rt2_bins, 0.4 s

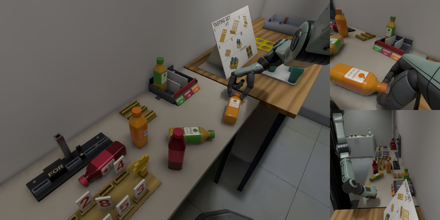R 428 -333 35, -20 40 -90, 89 45 0, 12, tips 20 34 148, 21 77 149, 8 53 83, -14 49 74. Base. Camera 86 388 606, 56 -48 -68, -64 -77 2

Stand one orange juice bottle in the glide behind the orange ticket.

0 131 131 147 105 116 135 255 128 128 128 128 128 128 128 128 125 128 129 125 128 128 128
